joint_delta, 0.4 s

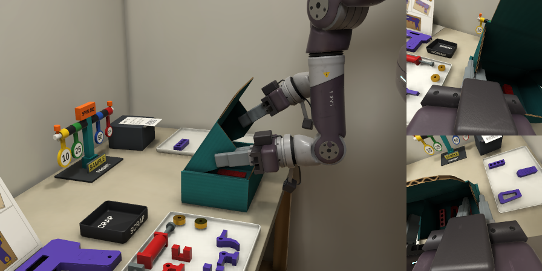R joints 2 23 76 85 0 -59 3, 473 -200 967, 81 -2 -58, -5 -100 -5, 24. L joints -45 73 33 84 48 -85 10, 480 2 934, 98 7 -20, 8 -100 5, 6. Torso joints 859. Base. Camera 241 855 1276, 30 -90 -31, -95 -31 0

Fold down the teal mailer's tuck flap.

R496389518624502477477500 L499501500498503498500498 B500500500
